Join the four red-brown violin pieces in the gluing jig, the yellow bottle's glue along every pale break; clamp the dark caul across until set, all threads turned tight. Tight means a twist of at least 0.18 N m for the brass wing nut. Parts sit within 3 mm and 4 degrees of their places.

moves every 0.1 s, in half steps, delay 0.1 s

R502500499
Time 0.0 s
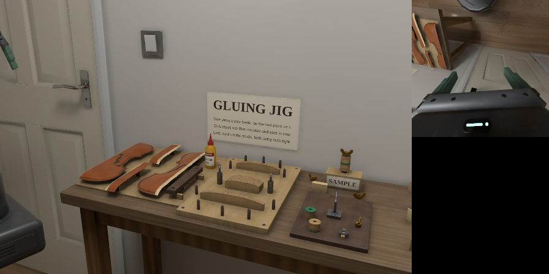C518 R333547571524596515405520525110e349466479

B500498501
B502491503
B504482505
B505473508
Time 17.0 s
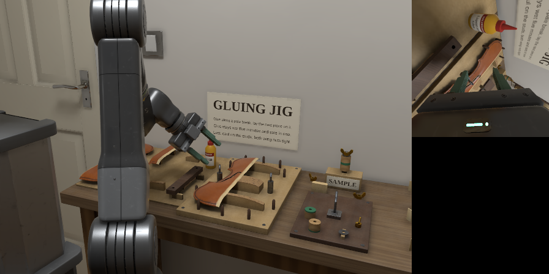C518 R502603527573567515550433555058e455505448

R459506526455448454500
R461506526455448454500
R462508529455446454500
R466510530457446456500
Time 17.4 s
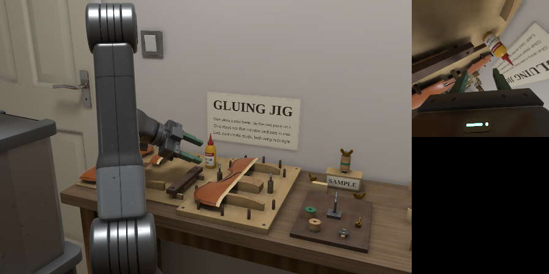C518 R492605534585544530493453588058e449510459

R472510531457448456500
R480510532460452459500
R491512531466458465500
R507510527474468474500
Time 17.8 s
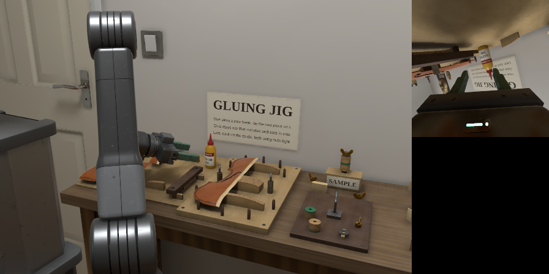C518 R487607540583531547456485588058e448512464

R518510524482478482500
R522506519492488491500
R519504512
R512502503500500500500
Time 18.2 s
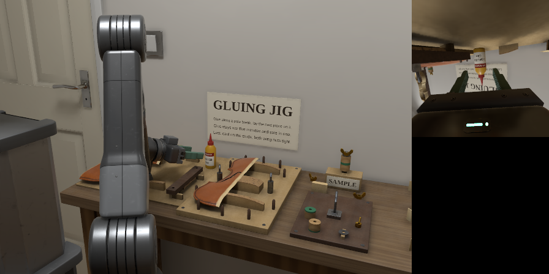C518 R491609545579527555443500582058e453515469

hold
hold
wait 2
R516500511
R531504522
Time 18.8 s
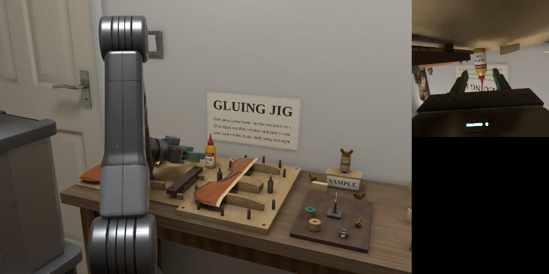C518 R492610546579527554443500582058e454515469

R538508526
R539508524
R537508523
R534506520
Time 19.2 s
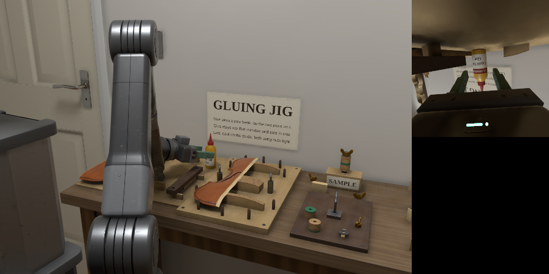C518 R500611551579528554443500582058e458517473

R527504516
R519504512
R511502505
hold
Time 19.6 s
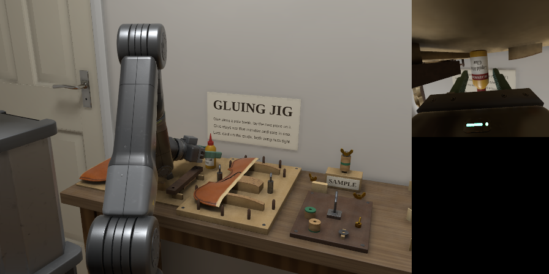C518 R505613555579528554443500582058e462519476

hold
R501498498500500500472
hold
hold
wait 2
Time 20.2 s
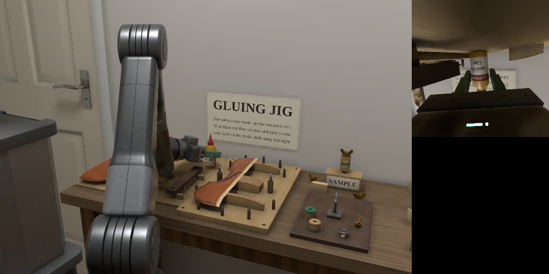C518 R505613555579528554443500582035e462519476

hold
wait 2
R499478498
R499460498504500501500
R500454492512506508500
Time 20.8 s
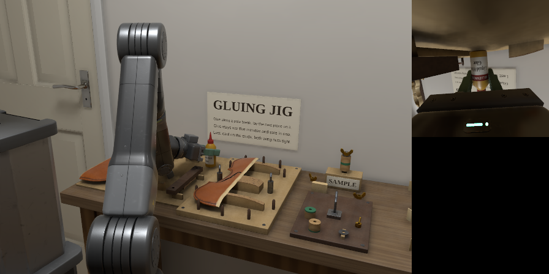C518 R505610555579527554443500582034e462519475

R503460482524514517500
R506462464542526529500
R510462445558536538500
R515468427569544543500
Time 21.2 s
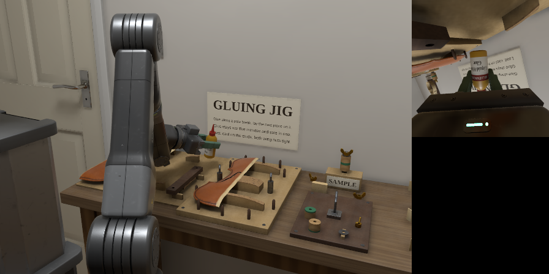C518 R506601548583528549462465586034e460512465

R517472415573546544500
R516476409575548543500
R517480405577550541500
R517484405579550538500
